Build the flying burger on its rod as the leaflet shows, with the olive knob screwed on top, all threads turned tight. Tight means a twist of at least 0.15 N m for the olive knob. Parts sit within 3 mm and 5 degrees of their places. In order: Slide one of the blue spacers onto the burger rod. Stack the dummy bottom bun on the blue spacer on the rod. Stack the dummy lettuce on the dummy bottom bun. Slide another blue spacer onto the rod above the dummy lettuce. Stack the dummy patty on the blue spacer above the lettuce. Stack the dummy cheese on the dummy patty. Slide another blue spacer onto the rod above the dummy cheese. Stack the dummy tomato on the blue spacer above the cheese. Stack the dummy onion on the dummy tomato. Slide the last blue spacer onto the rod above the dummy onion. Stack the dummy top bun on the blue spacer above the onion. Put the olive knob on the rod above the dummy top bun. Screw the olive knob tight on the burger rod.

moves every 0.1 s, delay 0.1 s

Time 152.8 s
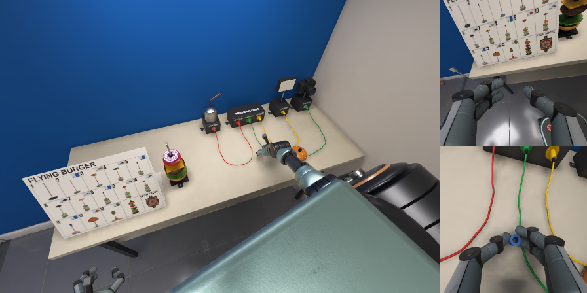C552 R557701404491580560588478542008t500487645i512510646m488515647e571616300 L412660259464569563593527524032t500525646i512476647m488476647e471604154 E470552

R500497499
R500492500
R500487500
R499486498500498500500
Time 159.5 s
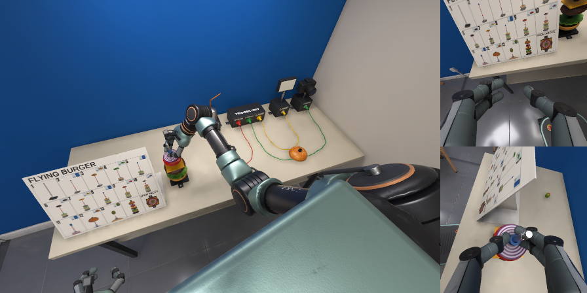C552 R444651364441580491457478588008t500487645i512509646m488515647e520614302 L412660259464569563593527524032t500525646i512476647m488476647e472604154 E470552

Rt500496500i500504500m500503499
Rt500495500i500505500m500504499
Rt500491500i500511501m500508500
Ri500511501m500506500
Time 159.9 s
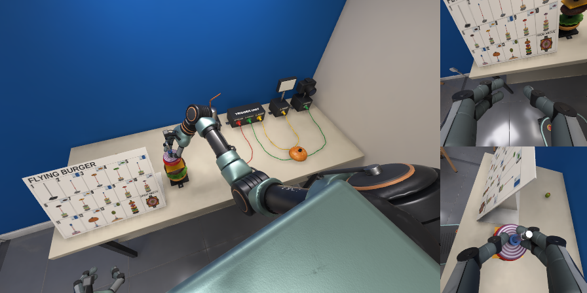C552 R444651364441580491457478588015t500483645i512513646m488518646e520614302 L412660259464569563593527524032t500525646i512476647m488476647e472604154 E470552

Rt500495500
Rm500501500
Rt500499500
R500498499
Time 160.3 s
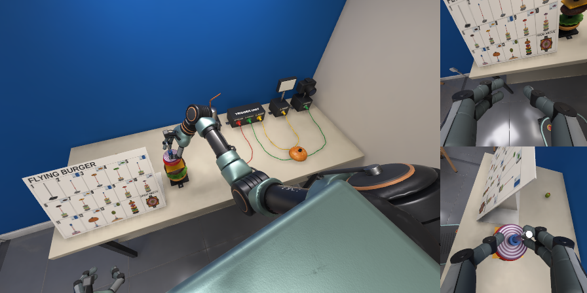C552 R444651364441580491457478588031t500475645i512523647m488524646e520614302 L412660259464569563593527524032t500525646i512476647m488476647e472604154 E470552

hold
hold
R501497500
R503494502
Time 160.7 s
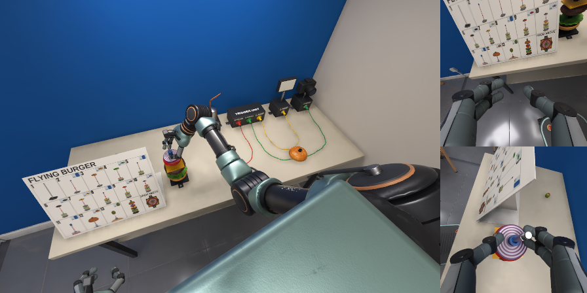C552 R444651364441580491457478588031t500475645i512524647m488524646e520614302 L412660259464569563593527524032t500525646i512476647m488476647e472604154 E470552

R506492504
R511489506
R516485508
R520481508
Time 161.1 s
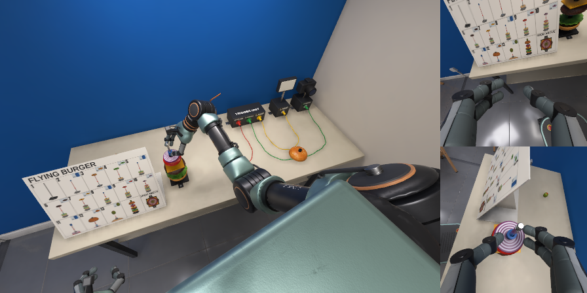C552 R447647366441580491457478588031t500475645i512524647m488524646e522614303 L412660259464569563593527524032t500525646i512476647m488476647e472604154 E470552

R521480506
R517486503500503500500
R514494502500507501500
R520501502500512501500
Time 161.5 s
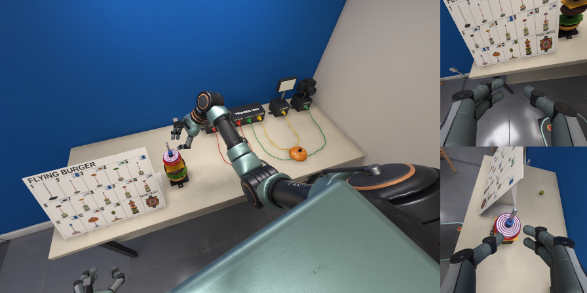C552 R455641369440580493460478589031t500475645i512524647m488524646e527614306 L412660259464569563593527524032t500525646i512476647m488476647e471604154 E470552

R530505504500516501500
R541508507500518501500
R547509508500518501500
R550510509500519501500
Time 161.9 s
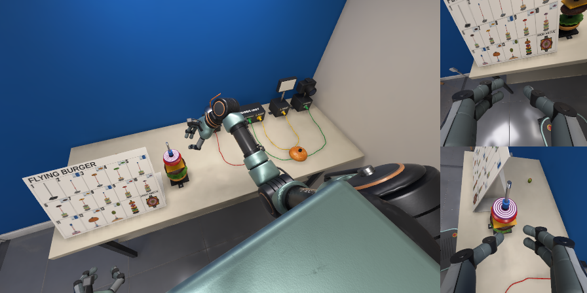C552 R469644372439579507483478596031t500475645i512524647m488524646e540619302 L412660259464569563593527524032t500525646i512476647m488476647e472604154 E470552

R549511509500519501500
R549511509501519501500
R548510509501518501500
R548511508501518501500
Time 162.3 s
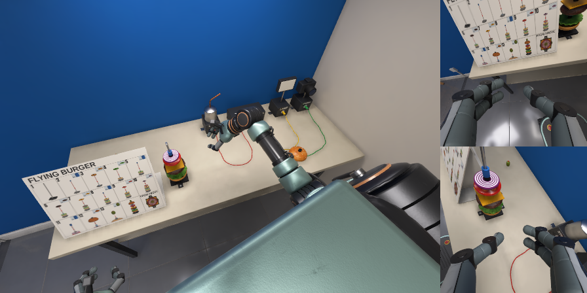C552 R490649377443578525511477597031t500475645i512524647m488524646e562620297 L412660259464569563593527524032t500525646i512476647m488476647e471604154 E470552

R547511508501518501500
R547511509501518501500
R546511509501519501500
R546511509501519501500
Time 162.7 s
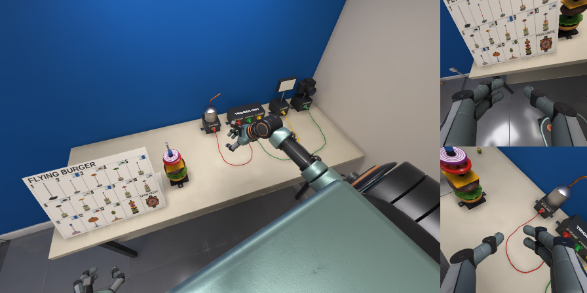C552 R511654382450577540536477590031t500475645i512524647m488524646e582614293 L412660259464569563593527524032t500525646i512476647m488476647e471604154 E470552

R546511508501519500500
R544511508501518500500
R543511508501518500500
R544512508501519500500
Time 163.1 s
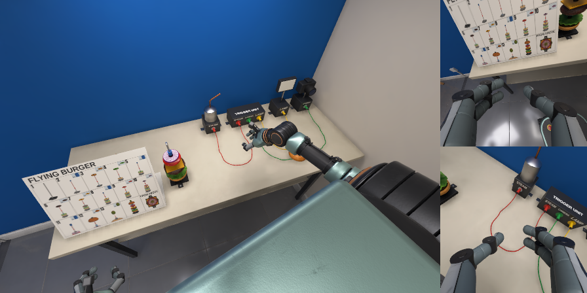C552 R531659386463576553560476576031t500475645i512524647m488524646e596606290 L412660259464569563593527524032t500525646i512476647m488476647e471604154 E470552

R545513508501519501500
R544512508501519501500
R544513508501519500500
R545514509501519500500
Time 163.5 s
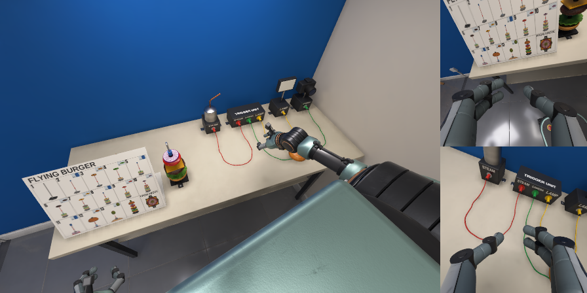C552 R551665390478575562579476556031t500475645i512524647m488524646e603599289 L412660259464569563593527524032t500525646i512476647m488476647e471604154 E470552

R546514508501519500500
R546514508502519500500
R546515508502518499500
R548516508501519499500
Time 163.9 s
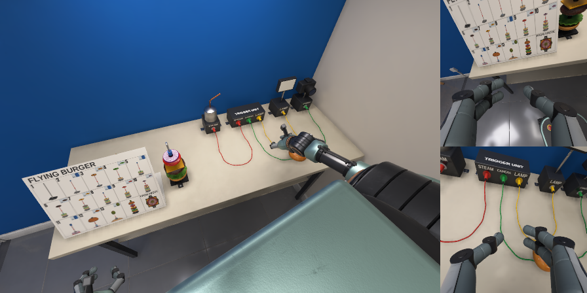C552 R572672394496574567592476531031t500475645i512524647m488524646e605598289 L412660259464569563593527524032t500525646i512476647m488476647e471604154 E470552

R546515508501519500500
R546516507502519500500
R544516506502519499500
R537513505501517499500
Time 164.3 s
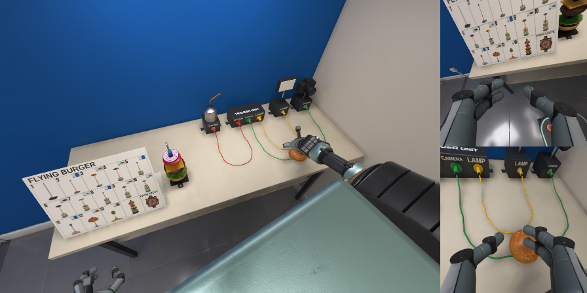C552 R593679398515573567597475504031t500475645i512524647m488524646e602600290 L412660259464569563593527524032t500525646i512476647m488476647e471604154 E470552

R528511504501516499500
R517506502501513499500
R506502500501508499500
R502500500500504499500
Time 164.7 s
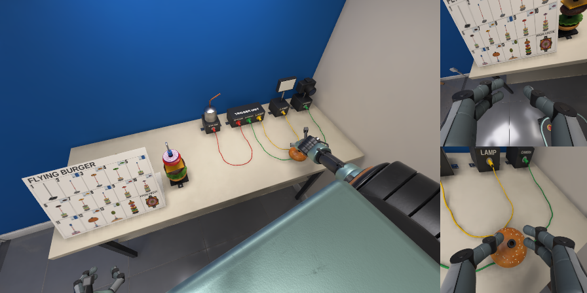C552 R604683400530572563595475484031t500475645i512524647m488524646e596604293 L412660259464569563593527524032t500525646i512476647m488476647e471604154 E470552

R500499499
hold
hold
hold
hold
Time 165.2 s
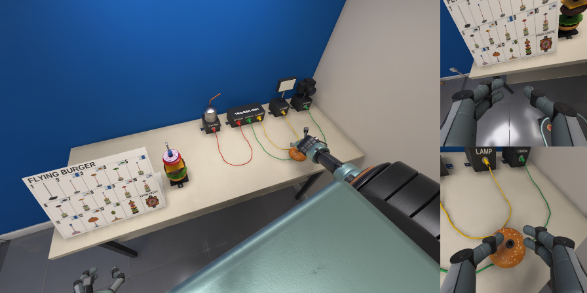C552 R604683400531572562595474482031t500475645i512524647m488524646e595605293 L412660259464569563593527524032t500525646i512476647m488476647e471604154 E470552

hold
R498498499
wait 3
R499506499t500501500i500499500
R499512499t500505499i500496499m500497499
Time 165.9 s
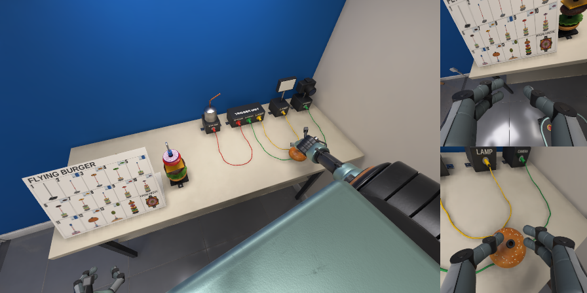C552 R604683400531572562595474482031t500475645i512524647m488524646e595605293 L412660259464569563593527524032t500525646i512476647m488476647e471604154 E470552

R499514499t500501500i500499500m500499500
R500512500t500504499i500497499m500497499
R500510499t500501500i500498500m500498500
R499508499t500502500i500499500m500499500
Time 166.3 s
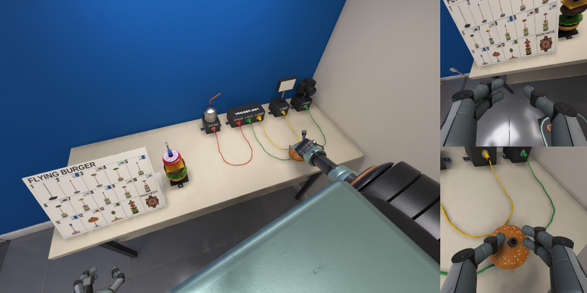C552 R604689400531572562595474482027t500478645i512522646m488522646e591608294 L412660259464569563593527524032t500525646i512476647m488476647e471604154 E470552

R499504499t500504499i500497500m500498500
Rt500500501i500500501m500501500
Rt500503500i500498500m500498500
Rt500498501i500501500m500500501
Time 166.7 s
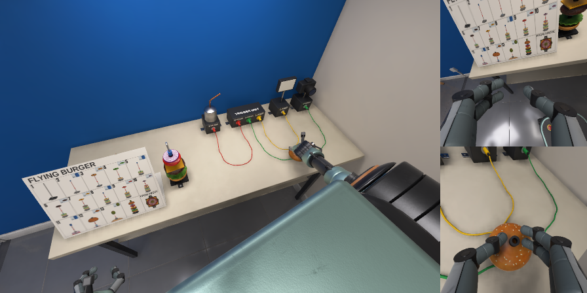C552 R604692400531572562595474482021t500481645i512519646m488520646e588609295 L412660259464569563593527524032t500525646i512476647m488476647e471604154 E470552

R500499499t500503500i500496500m500498501
R500500499t500504500i500496500m500494500
R500501499t500505500i500496500m500495500
R500502499t500504500i500495500m500495500
R500502499t500503500i500496500m500495500
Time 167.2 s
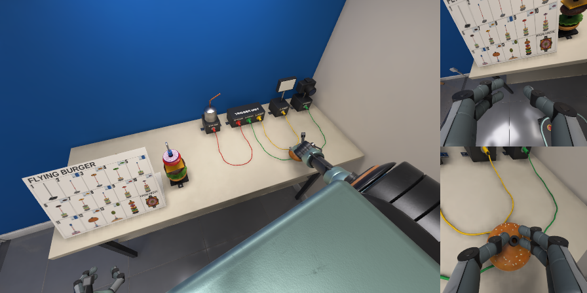C552 R604692400531572562595474482013t500485645i512515646m488516647e588609295 L412660259464569563593527524032t500525646i512476647m488476647e471604154 E470552

R499501499t500501499i500499499m500499499
Rt500504498i500498499m500496498
Ri500499499
R500500499t500504499i500498500m500495499
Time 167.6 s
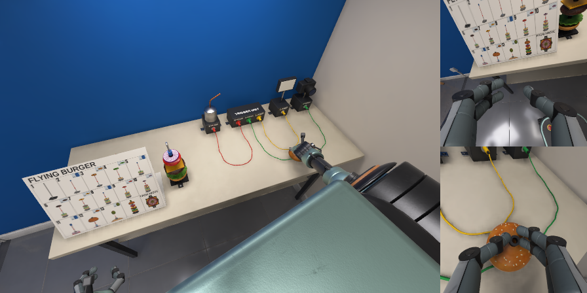C552 R604693400531571562595474482010t500487644i512512646m488516646e587610296 L412660259464569563593527524032t500525646i512476647m488476647e471604154 E470552

hold
Ri500499500
Rm500494498
R500498499
R501493499
R501488499
R499485500501498500500t500502500m500496499
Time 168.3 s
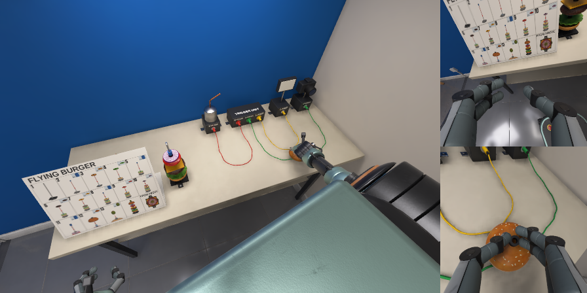C552 R604692400532572562595474482008t500487645i512511646m488515646e588609295 L412660259464569563593527524032t500525646i512476647m488476647e471604154 E470552

R497485499501496500500i500501500
R489486496500491500500
R479486494500487500500t500503499i500500501
R468483492500484500500t500504498i500499500m500495499
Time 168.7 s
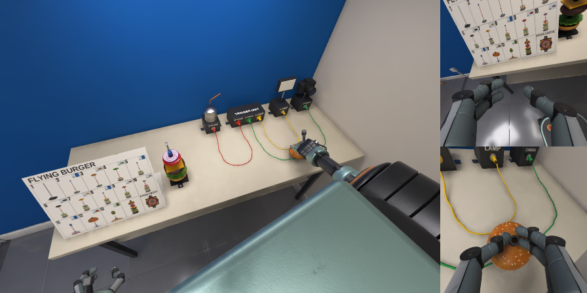C552 R601686399525571565596474491009t500487646i512512646m488515647e594606292 L412660259464569563593527524032t500525646i512476647m488476647e471604154 E470552

R459478490500483500500t500505498
R454476489500482500500i500498499m500494498
R454476490500482500500
R454475490500483501500m500493498
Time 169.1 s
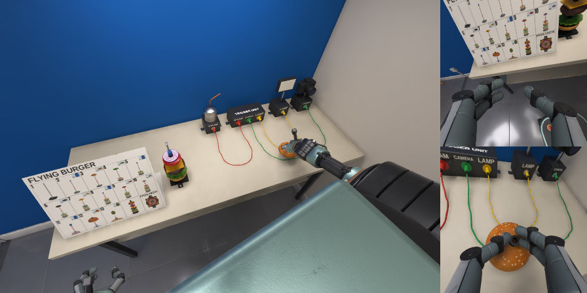C552 R583677395508571570595474515008t500488645i512510646m488515647e601602287 L412660259464569563593527524032t500525646i512476647m488476647e471604154 E470552

R455475490500483501500
R454474490500483500500
R454474491500483500500
R455475491500482500500
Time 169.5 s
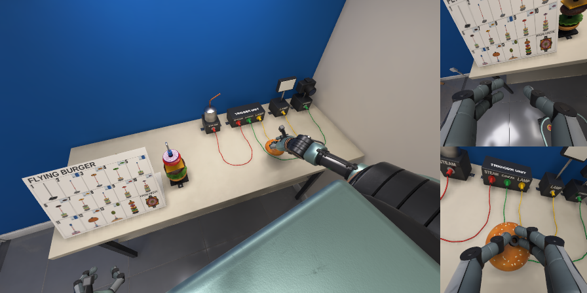C552 R563667391491571569589474539008t500488645i512510645m488515647e606597287 L412660259464569563593527524032t500525646i512476647m488476647e471604154 E470552

R455474490500482500500
R454473490500482500500
R454474491500482501500
R454474491500482501500
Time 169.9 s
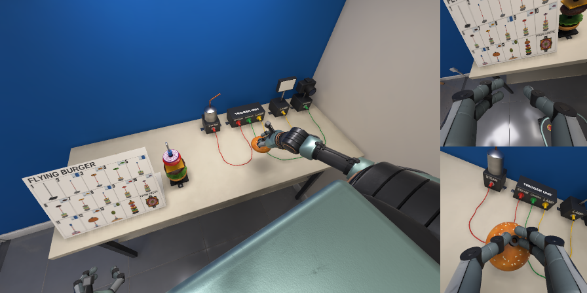C552 R543656387473571564575474561008t500488645i512510645m488515647e607594289 L412660259464569563593527524032t500525646i512476647m488476647e471604154 E470552

R455474491500482500500
R456475491500481500500
R455474490500481500500
R455475490500482500500
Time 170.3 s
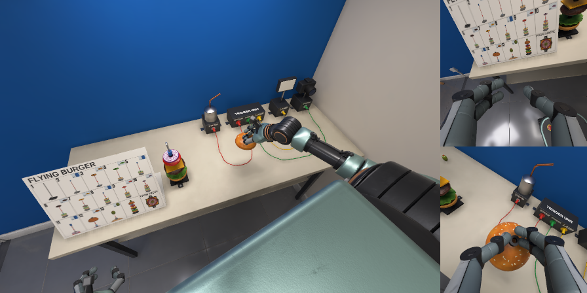C552 R524646383456571554556474579008t500488645i512510645m488515647e603598292 L412660259464569563593527524032t500525646i512476647m488476647e471604154 E470552

R455476490500482500500
R455476490500481500500
R454476490500481500500
R454478490500482500500
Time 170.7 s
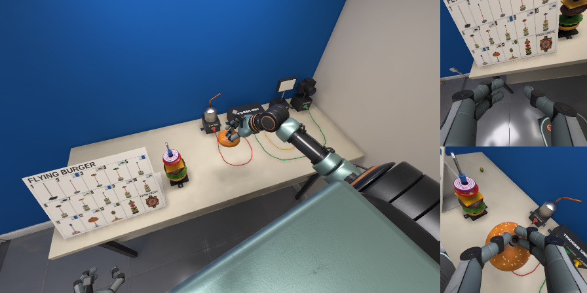C552 R504635379443572540532474591008t500488645i512510645m488515647e590608296 L412660259464569563593527524032t500525646i512476647m488476647e471604154 E470552

R452478489500482501500
R452479489500482500500
R453481489500482500500
R453483488500482500500
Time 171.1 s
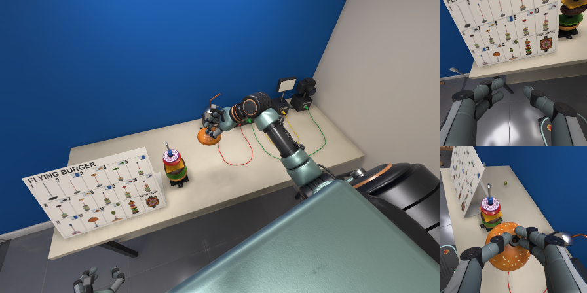C552 R483627374434571524507474596008t500488645i512510645m488515647e568616301 L412660259464569563593527524032t500525646i512476647m488476647e471604154 E470552

R451484487500482500500
R451486487500483500500
R451489487500483500500
R453494488500483500500
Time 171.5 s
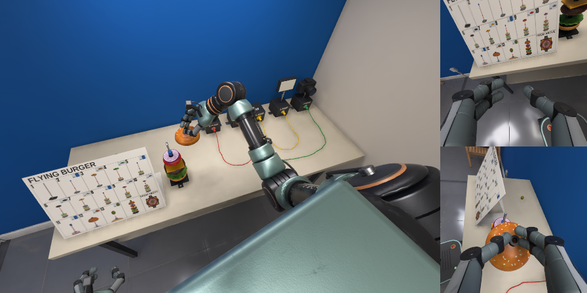C552 R462621368430571505481475595008t500488645i512510645m488515647e542617305 L412660259464569563593527524032t500525646i512476647m488476647e471604154 E470552

R460498489500486500500
R476499493500491500500
hold
hold
